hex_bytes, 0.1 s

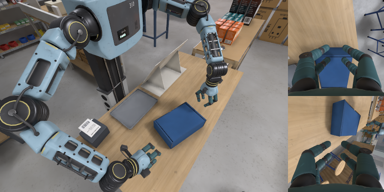R 4 601 202, 55 67 50, 49 -74 45, 24, tips 19 -20 131, 19 20 131, -19 20 131, -19 -19 131. L 316 623 504, 1 100 -2, 53 -3 -85, 30, tips 19 23 131, 19 -23 131, -19 -23 131, -19 23 131. Base. Camera 1566, -4 74 67, 100 6 0

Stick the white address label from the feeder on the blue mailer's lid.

800805803800800800C978008008008008008008008008008008008008077FF7FE800800800BB38008008008008008008008008008008008008008007DB
